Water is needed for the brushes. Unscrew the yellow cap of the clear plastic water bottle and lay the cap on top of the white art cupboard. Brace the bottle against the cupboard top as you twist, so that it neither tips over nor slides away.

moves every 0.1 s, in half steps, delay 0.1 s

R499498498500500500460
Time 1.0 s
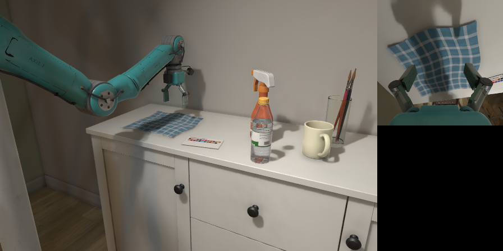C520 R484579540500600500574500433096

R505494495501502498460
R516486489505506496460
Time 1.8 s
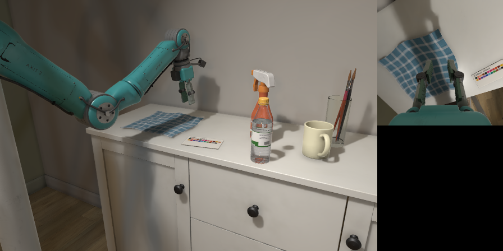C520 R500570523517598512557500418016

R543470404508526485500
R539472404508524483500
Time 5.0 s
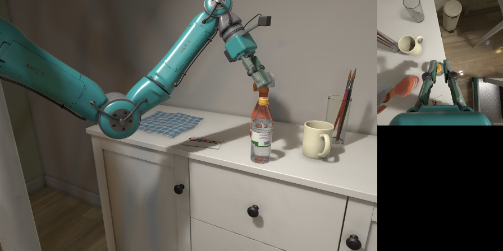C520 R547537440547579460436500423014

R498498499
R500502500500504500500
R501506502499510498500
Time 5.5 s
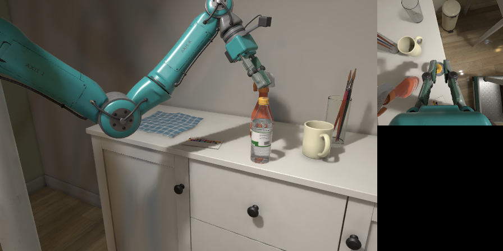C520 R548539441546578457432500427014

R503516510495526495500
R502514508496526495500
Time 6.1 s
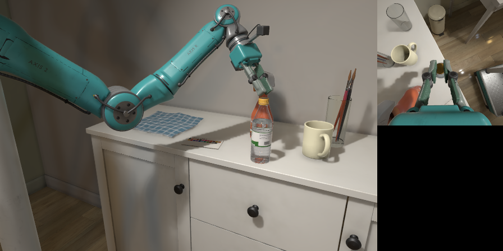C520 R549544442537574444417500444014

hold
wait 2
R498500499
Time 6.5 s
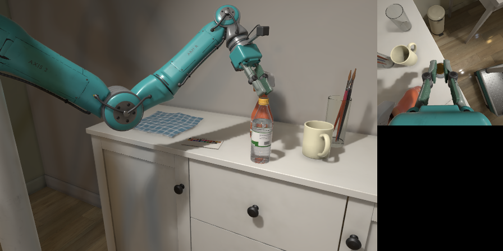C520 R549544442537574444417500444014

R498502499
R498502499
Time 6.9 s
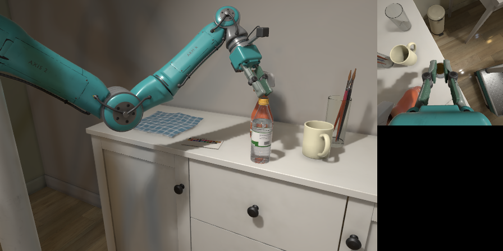C520 R549544442537574444417500444014

R499506498
R499510498
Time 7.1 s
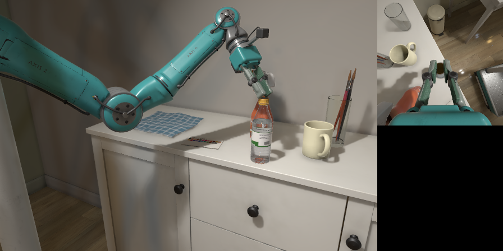C520 R549545442537574444417500444014

R499518496501502502500
R498526494
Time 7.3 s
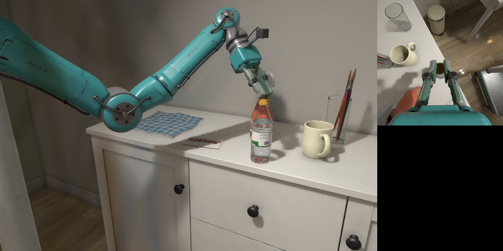C520 R549545442537574444417500445015

R500534494501500504500
R500540494
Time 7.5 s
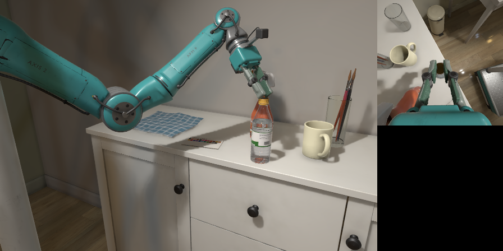C520 R549545442537574444417500445015

R500544492502500506500
R500548492502498506500
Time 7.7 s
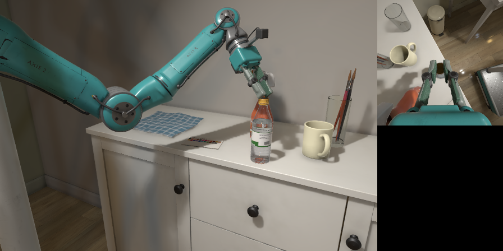C520 R549545442537574444417500445015

R500548492502494506500
R500548492502488506500
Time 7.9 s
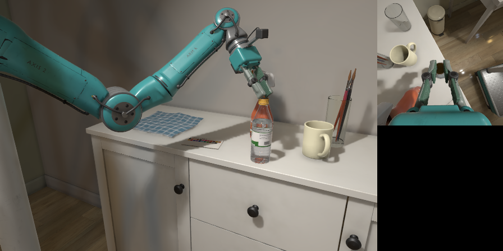C520 R549545442538574445417500444016

R500548492502480506500
R500548492502476506500
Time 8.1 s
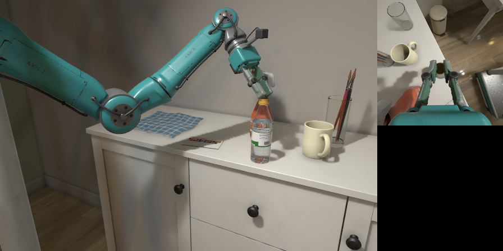C520 R549545442542574447421501438016

R502548491502472508500
R502548493502468508500
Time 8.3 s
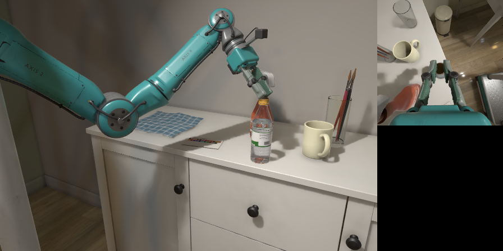C520 R549545442547574451428500431016

R502548493502466508500
R502548493502466508500
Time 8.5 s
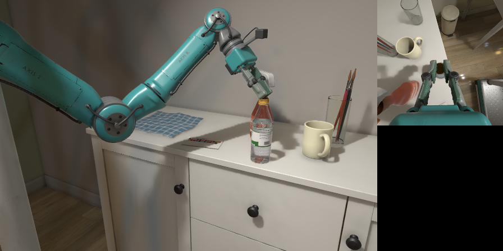C520 R549545442553574459439501421016

R502548493502466506500
R501548496500468506500
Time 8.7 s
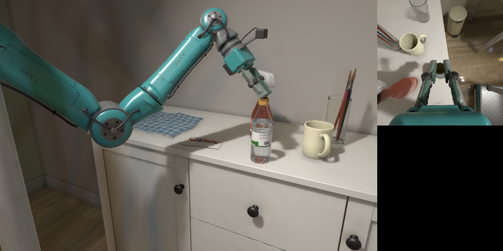C520 R549545442557574465447501415016

R503548495500472508500
R503548495500478508500
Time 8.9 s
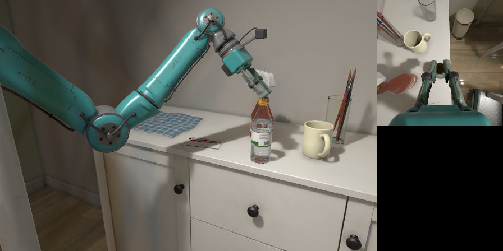C520 R549545442561574470456501410016

R503548495500486508500
hold
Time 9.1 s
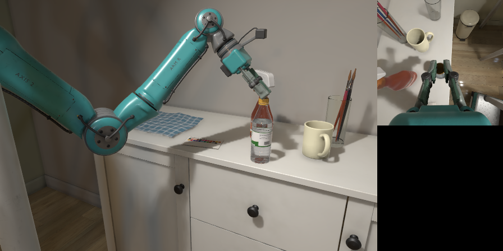C520 R549545442562574474460501408016

R501548498
hold
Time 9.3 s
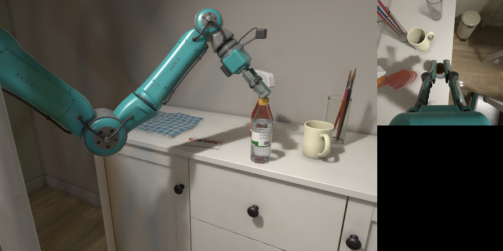C520 R549545442562574474461501408016

R501548498500498508500
R501546498500490508500
R501546498500482508500
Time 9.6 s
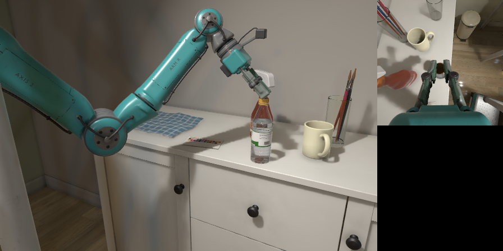C520 R549545442563574475463500407016

R501542498500472508500
R501538498500464506500
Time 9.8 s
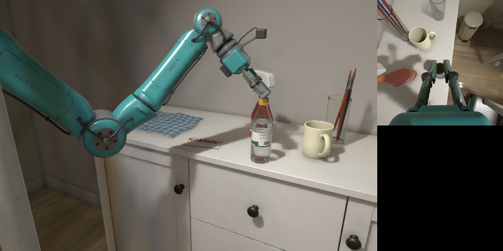C520 R549545442565574481472500404015

R501534498500462506500
R499530498500462506500
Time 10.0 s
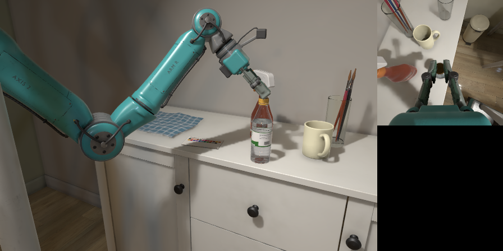C520 R549545442567574491486500401015

R499526498500462506500
R499524498500460506500
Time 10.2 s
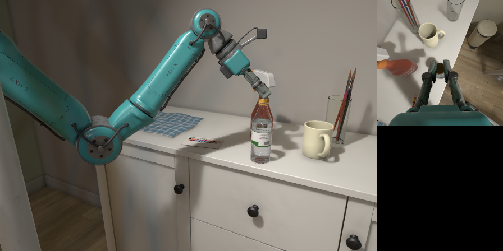C520 R549545442568574500500500400015

R498522499499460504500
R498520499499462504500
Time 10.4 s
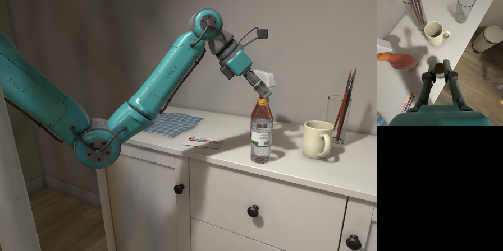C520 R549545442567574508511500401015

R498520501499462504500
R499520498499462504500
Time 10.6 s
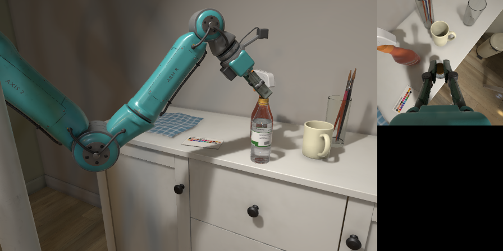C520 R549545442565574519528500404015

R498520499499462504500
R498520501499460504500
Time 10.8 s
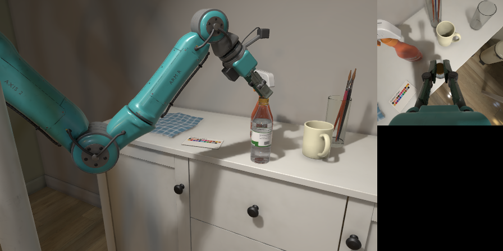C520 R549545442563574526538499408015

R498520501499460504500
R498520499499462504500
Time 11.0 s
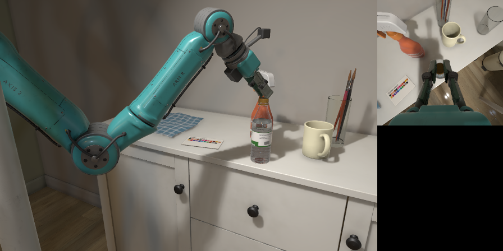C520 R549545442558574534551499414015

R498520499499462504500
R498520501499462504500
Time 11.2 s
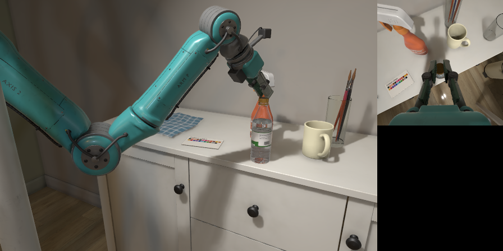C520 R549545442553574542563499422015

R498520501497462505500
R498520499497460505500
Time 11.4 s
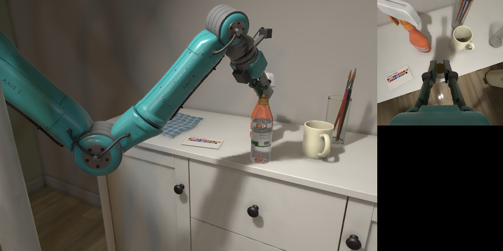C520 R549545442546574549573499432015

R496520501499460504500
R496520501499462502500
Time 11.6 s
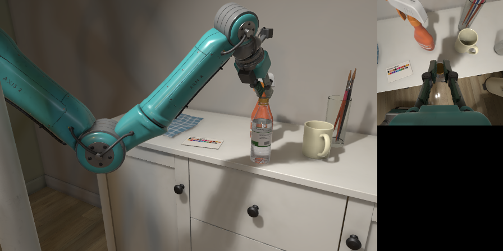C520 R549545442536574557584500446015

R496520501499462502500
R496520499497462505500
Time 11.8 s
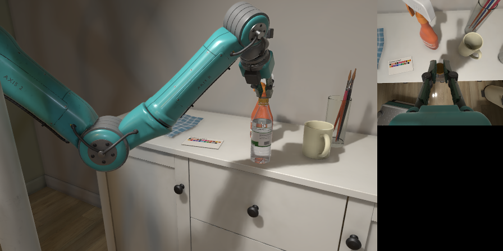C520 R549545442529574561591499459015

R496520499497462505500
R496520501499462502500
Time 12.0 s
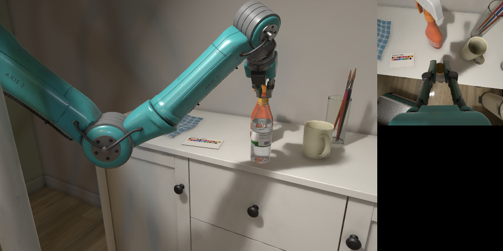C520 R549545442522574563595499468015

R496520501499466502500
R496518501497474503500
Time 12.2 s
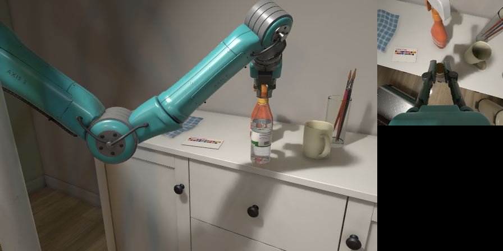C520 R549545442511574566599499484015

R496512499499486502500
R495504497501494502504
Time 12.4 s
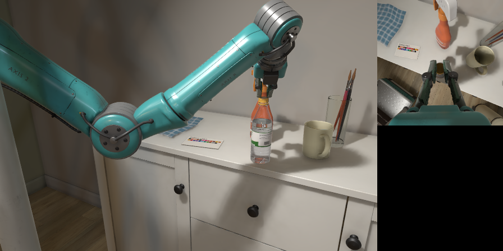C520 R549545441507574567600500490015

R498498499
R498494499498500501534
